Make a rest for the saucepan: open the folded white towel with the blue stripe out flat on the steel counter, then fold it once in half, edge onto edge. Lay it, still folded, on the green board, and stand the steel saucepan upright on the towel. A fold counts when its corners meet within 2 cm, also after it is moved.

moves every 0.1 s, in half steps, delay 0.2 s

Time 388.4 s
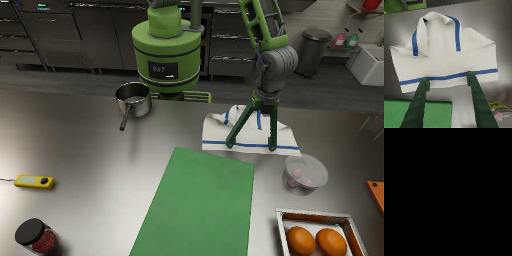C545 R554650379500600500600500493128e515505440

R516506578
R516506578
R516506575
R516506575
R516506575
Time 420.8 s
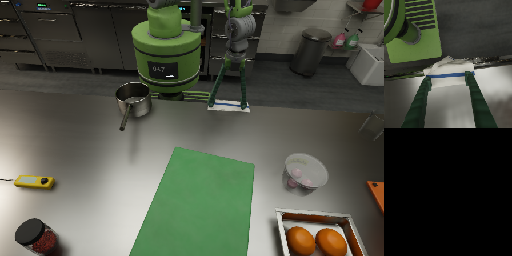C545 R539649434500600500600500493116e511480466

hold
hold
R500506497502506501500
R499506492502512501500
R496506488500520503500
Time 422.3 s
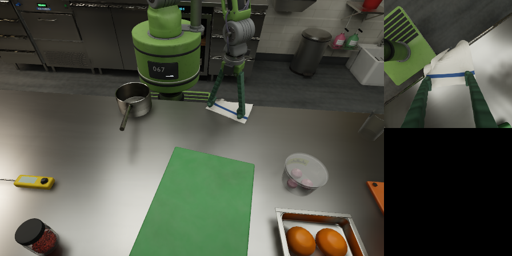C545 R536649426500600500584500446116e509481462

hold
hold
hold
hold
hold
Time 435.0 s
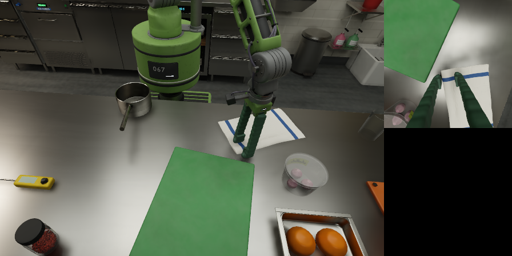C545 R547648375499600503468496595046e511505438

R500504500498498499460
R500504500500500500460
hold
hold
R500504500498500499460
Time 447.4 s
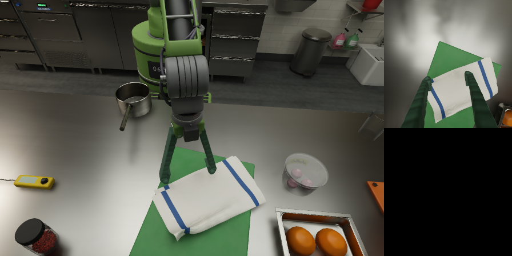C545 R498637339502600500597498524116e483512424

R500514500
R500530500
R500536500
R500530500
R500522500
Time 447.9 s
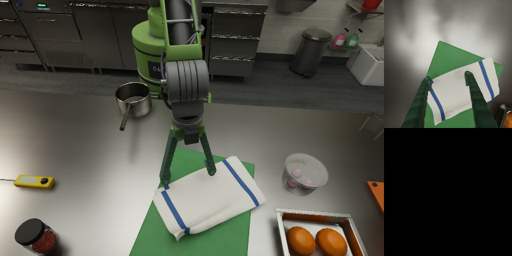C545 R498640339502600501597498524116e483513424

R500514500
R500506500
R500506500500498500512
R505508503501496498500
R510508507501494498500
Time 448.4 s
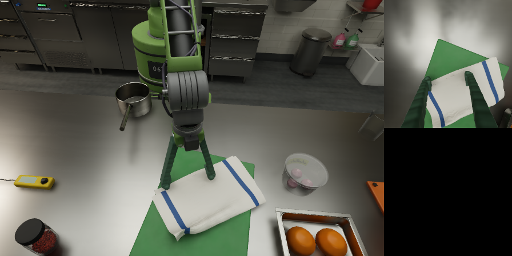C545 R498645339501600500597499524117e483516422

R510508507
hold
hold
hold
R504506505501498498509
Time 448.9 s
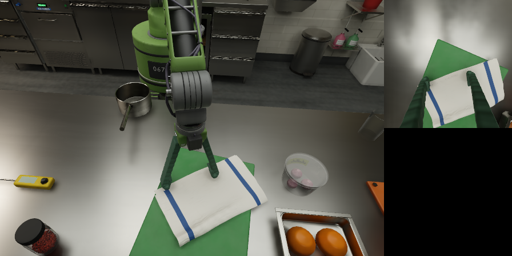C545 R500645340501600500596499527129e484515423

R505508506501496498500
R507508505501496498500
hold
hold
hold
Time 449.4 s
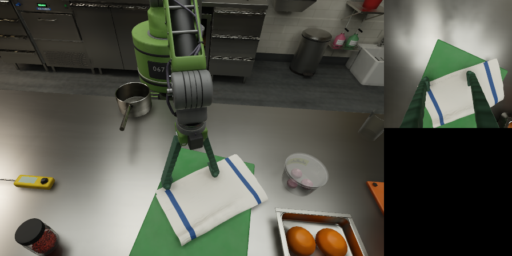C545 R500646341501600500596499529129e484515423

hold
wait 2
R499488502
R503470500501498498490
R519460484500492500500
R536460469500486500500
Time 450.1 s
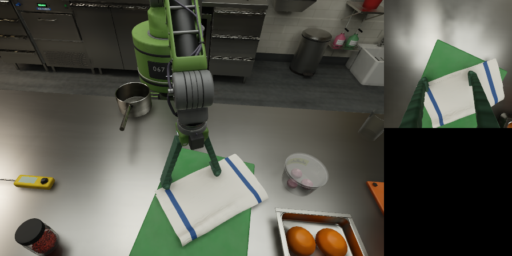C545 R501645341501600500595499530138e484515423

R551474455499482502500
R555486450499480502500
R549492459499482502500
R535496471500488500500
R518496485498494499500
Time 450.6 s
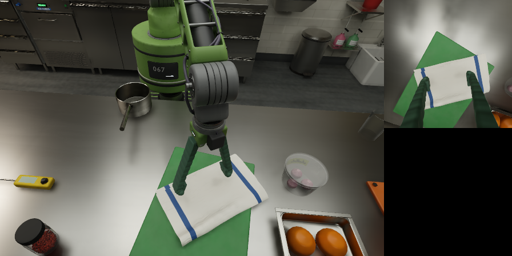C545 R511636332500600500591500542127e490523421

hold
hold
hold
hold
R500500500
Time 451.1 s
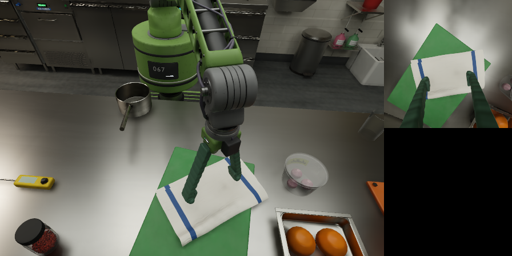C545 R515636328500600500588500547127e492529419

R500508500500498500500
R503524500500496500500
R504536501
R503542500
R500538500
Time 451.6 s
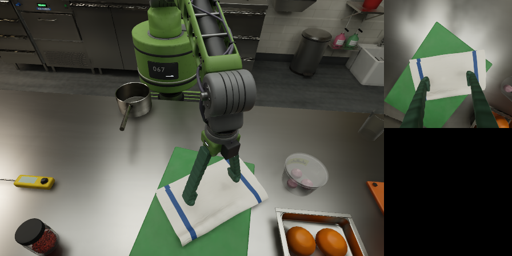C545 R516639328500600500587500549127e492531419

R500526500
R500510500
R500504500
R497504498500496500500
R493504495500488500500
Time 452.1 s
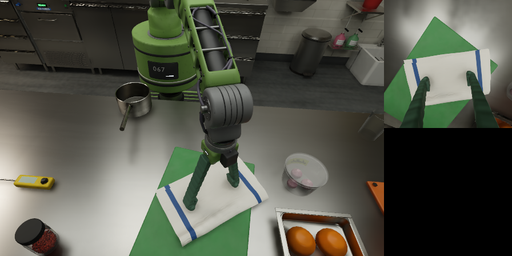C545 R516645328500600500587500549128e493534418

R486504492500480500500
R478504487500472500500
R479504488500466500500
R489504492502464501500
R493504495502462501500
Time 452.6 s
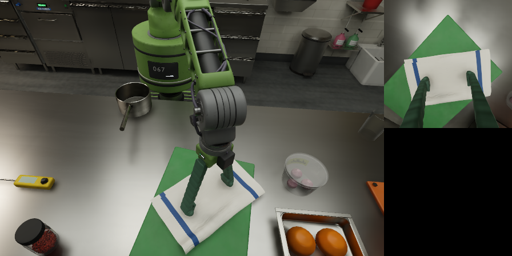C545 R512645326500600500577500563128e491536417

R495504497500462500500
R496504499500462500500
R496504499500462500500
R497504498500464500500
R497504498500464500500
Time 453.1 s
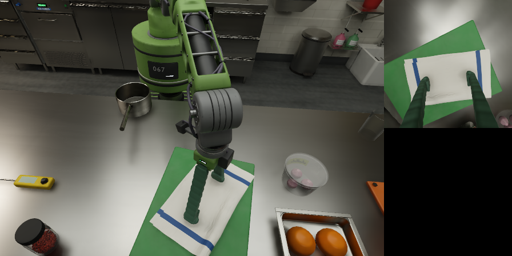C545 R511645325500600500551500586128e490538416

R497504498500468500500
R496504499500476500500
R497504500500486500500
hold
hold
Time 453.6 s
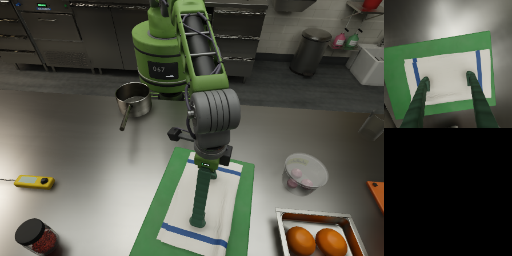C545 R510645324500600500526500596128e490539416

R500500500500498500500
R500482500
R498458503500500500490
R487434515500502500460
R474422530500504500460
R458428549502508501460
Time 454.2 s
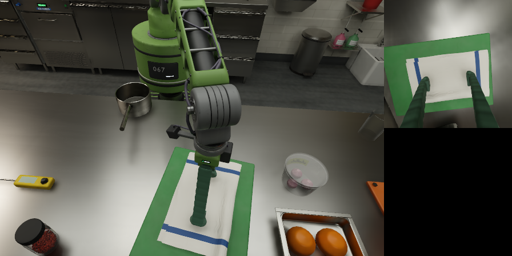C545 R510641324500600500525500597127e489536416

R445440567502510501460
R441448573502510501460
R437448575502512501460
R437454575503512500460
R437458575504512501460
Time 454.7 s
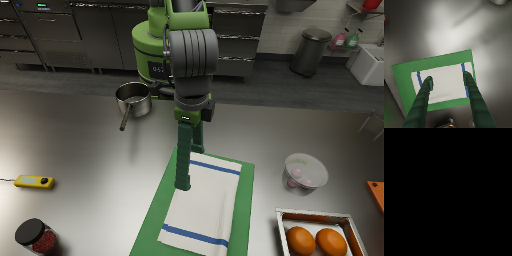C545 R498623339500600499532501595101e483505428

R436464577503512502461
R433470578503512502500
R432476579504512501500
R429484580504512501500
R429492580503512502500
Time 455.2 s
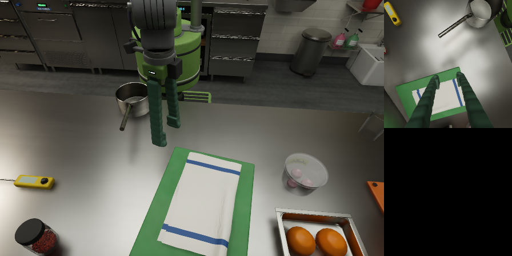C545 R481612360500600498543501590056e473483445

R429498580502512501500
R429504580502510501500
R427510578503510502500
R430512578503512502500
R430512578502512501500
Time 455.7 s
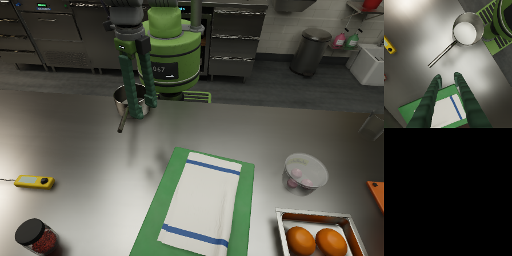C545 R461610382501600498553501585044e465471461

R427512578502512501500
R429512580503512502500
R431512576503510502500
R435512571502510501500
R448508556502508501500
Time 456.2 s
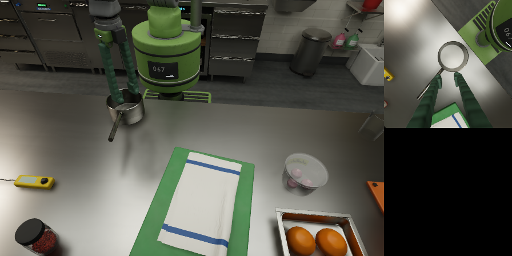C545 R441614404501600499562501578044e457465474

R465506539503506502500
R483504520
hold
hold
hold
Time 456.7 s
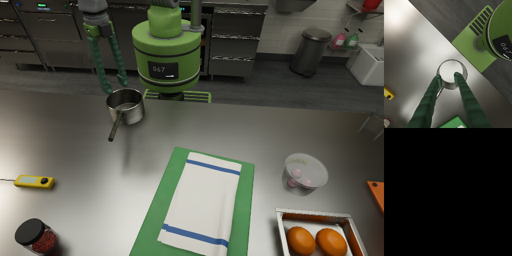C545 R429616418501600499567500574044e453463480

hold
R492510487
R481520475
R472534460
R468540455
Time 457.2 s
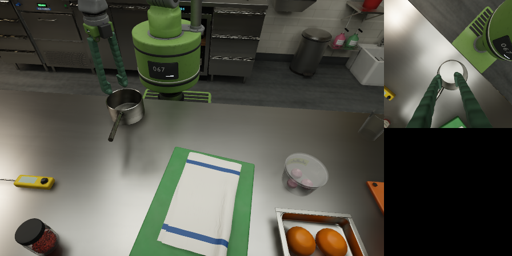C545 R429616417500600500567500574044e453464478

R475544463
R485546477
R493548490
R498548499
R500544500
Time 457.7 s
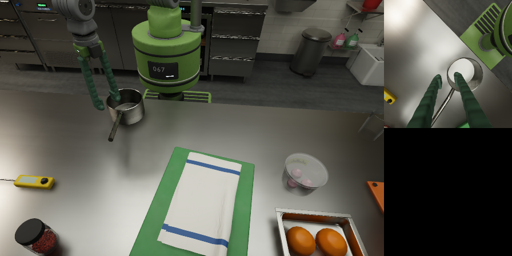C545 R422628407501600501567499574044e446472465

R500538500
R502522501
hold
R500500500
hold
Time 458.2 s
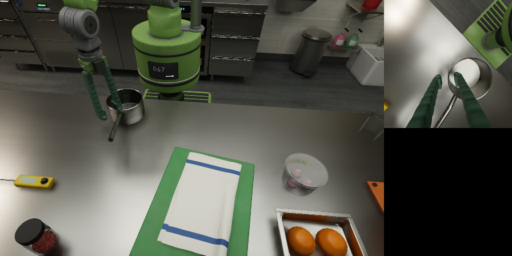C545 R422638407500600500567500574044e443477458

R498500499500500500460
R500500500500500500460
R500500500500500500460
hold
R500500500500500500460
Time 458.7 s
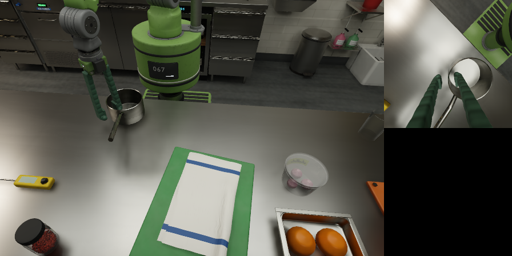C545 R422638407500600500567500574044e443477458

hold
hold
hold
hold
hold
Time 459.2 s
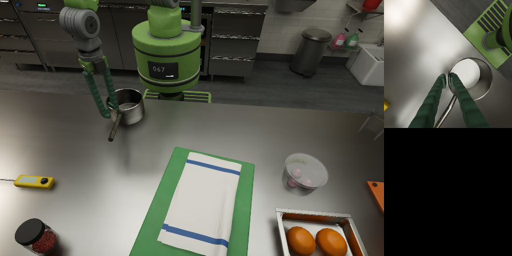C545 R422638407500600500567500574008e443477458

hold
hold
hold
hold
hold
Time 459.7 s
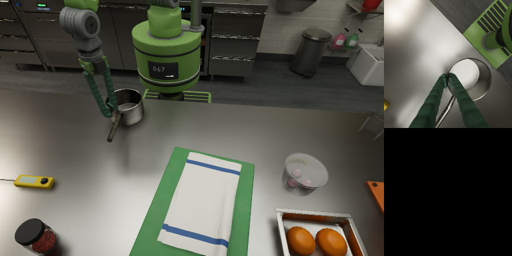C545 R422638407500600500567500575002e443477458

hold
R501478498501500498500
R501454498505500496500
R501434498507500493500
R505428496507502490500
R517428480507508490500
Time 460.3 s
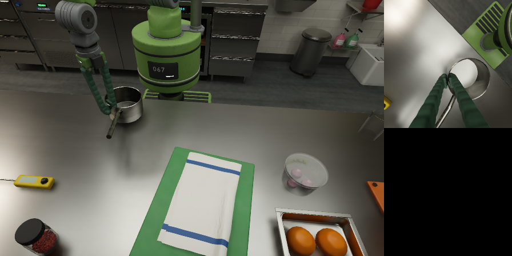C545 R422633407501600503566497575002e444475460

R534442463506512492500
R554468440503518495500
R568488425501524498500
R572496419500524497500
R572496419499524494500
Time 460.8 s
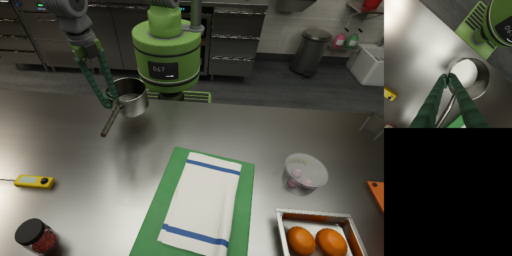C545 R431620397506600507575491566002e448473461

R569496419498524496500
R569496419498524496500
R572496419498524496500
R571496418498526496500
R571496418496526495500
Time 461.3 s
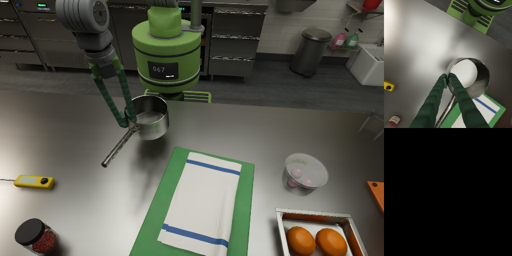C545 R451620374507600506588491546002e456481449

R571496418496524495500
R569494419498524496500
R571496418498524496500
R572496419496524495500
R572496419495524497500
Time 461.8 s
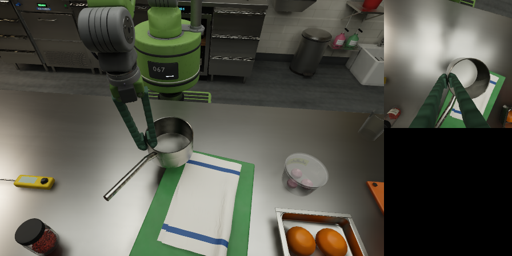C545 R470620351508600504597491523002e465493436

R571494418495524497500
R567498422496524495500
R552508437496518495500
R536520457495512497500
R519530477
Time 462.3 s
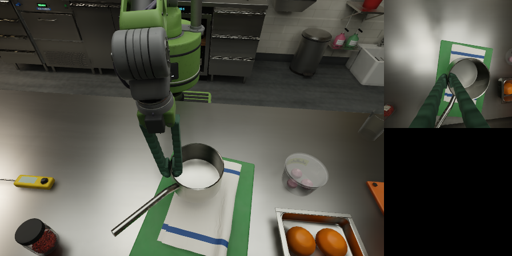C545 R489622330509600502600491500002e474513423

R506534492
R497528498
R496516499
R500508500
R500506500
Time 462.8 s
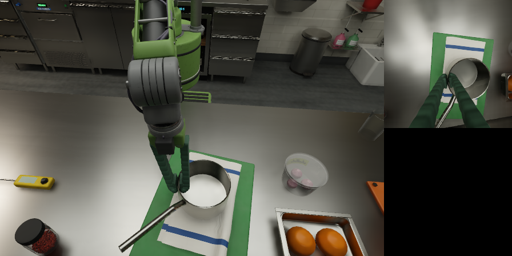C545 R492631326509600501600491497002e477523418

R500502500498500496500
hold
hold
hold
R500500500
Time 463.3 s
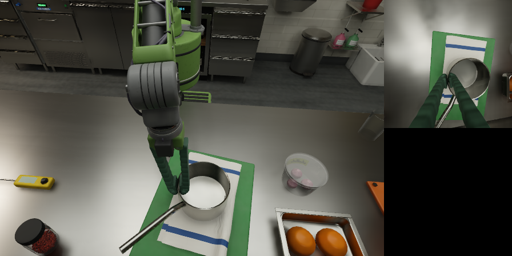C545 R492633326510600500599490497002e476523418

R500506500500500497538
hold
R500506500
hold
hold
hold
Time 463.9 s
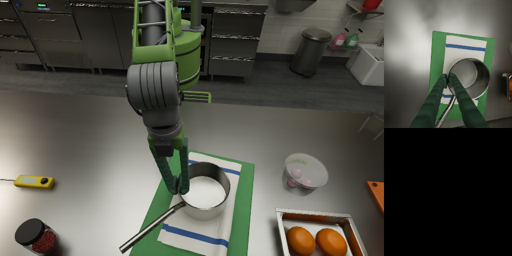C545 R492633326510600499599490497002e476523418

hold
hold
hold
hold
R500496500
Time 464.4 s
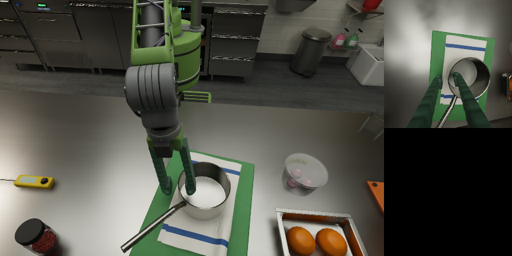C545 R492634326511599499599489497044e476524418

R497478500
R494458501
R493438503
R493426503500500500536
R492422514502500501500
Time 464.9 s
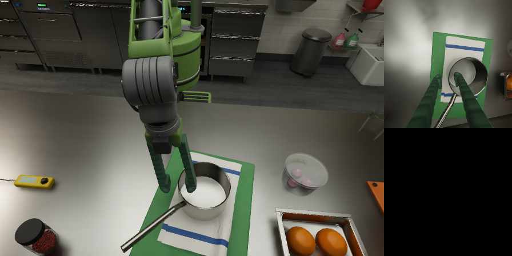C545 R492629326511599499599489497044e475521419

R491424530500500503500
R491432557501500506500
R492436580503500507500
R494440589501500508500
R493442590501500508500
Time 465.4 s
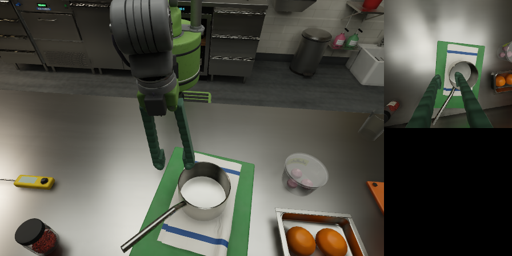C545 R490609333509600499600491497053e475505427

R493446590503500507500
R492450585503500507500
R493460569504500505500
R497470549504500505500
R498486523
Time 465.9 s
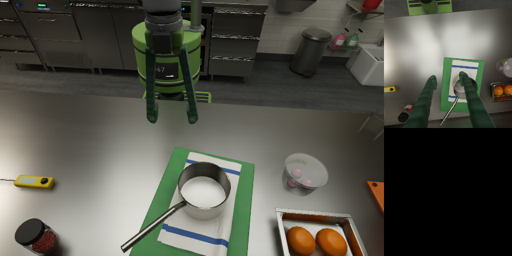C545 R488594357502600498600498497080e475480449

hold
hold
hold
hold
hold
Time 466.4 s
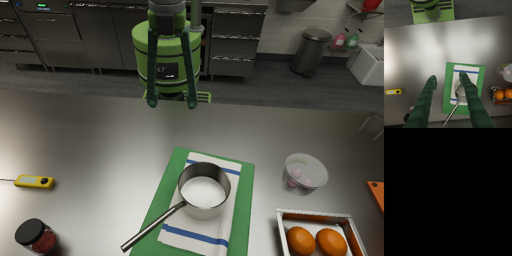C545 R487590364500600499600500497080e475476455

R500500500
hold
hold
hold
hold
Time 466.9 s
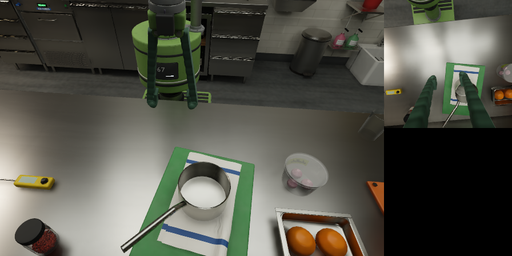C545 R487590364500600500600500497080e475476455

hold
hold
hold
hold
hold
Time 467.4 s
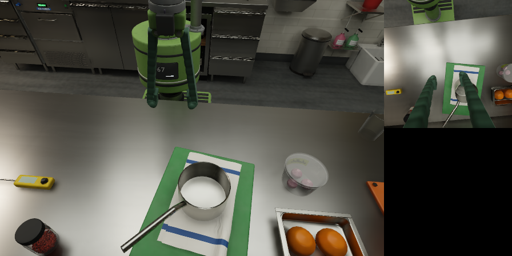C545 R487590364500600500600500497080e475476455

done
